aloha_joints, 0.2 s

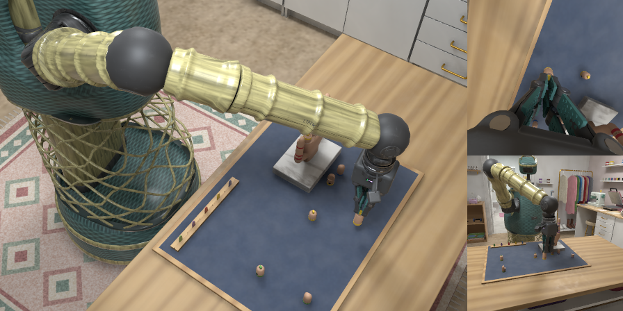R joints 130 22 31 79 -41 -66 -61, 880 -223 107, 1 0 -100, -100 5 -1, 5. Torso joints 467. Camera 912 -982 1168, -26 56 -79, 90 43 1
[2.275, 0.385, 0.544, 1.385, -0.721, -1.144, -1.068, 0.04, 0.467]

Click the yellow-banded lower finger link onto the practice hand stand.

[2.355, 0.346, 0.474, 1.443, -0.640, -1.117, -0.753, 0.00, 0.466]
